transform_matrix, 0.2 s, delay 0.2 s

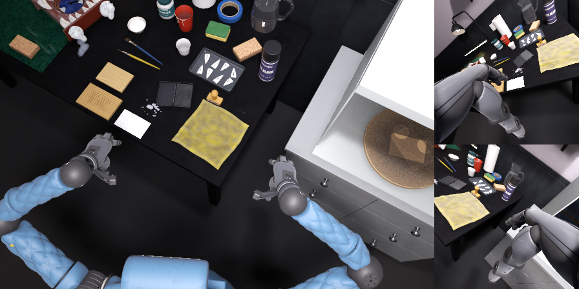R 547 -252 416, 0 16 -99, 100 -9 -2, 96, tips 17 -13 122, 29 106 123, 6 107 125, -18 107 121. L 540 256 452, 0 0 -100, -100 0 0, 96, tips 17 13 122, 29 -106 123, 6 -107 125, -18 -107 121. Camera 219 -129 1598, 34 5 -94, 13 -99 -1
right matrix: 0.091 0.996 -0.001 0.547 0.983 -0.090 0.163 -0.252 0.162 -0.015 -0.987 0.416; gripper: 0.096; thumb: 0.017 -0.013 0.122; index: 0.029 0.106 0.123; middle: 0.006 0.107 0.125; ring: -0.018 0.107 0.121
left matrix: 0.001 -1.000 -0.002 0.540 -1.000 -0.001 0.000 0.256 0.000 0.002 -1.000 0.452; gripper: 0.096; thumb: 0.017 0.013 0.122; index: 0.029 -0.106 0.123; middle: 0.006 -0.107 0.125; ring: -0.018 -0.107 0.121

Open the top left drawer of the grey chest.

right matrix: 0.267 0.964 0.007 0.565 0.869 -0.244 0.430 -0.231 0.416 -0.109 -0.903 0.391
left matrix: 0.001 -1.000 -0.001 0.540 -1.000 -0.001 0.000 0.256 0.000 0.001 -1.000 0.451
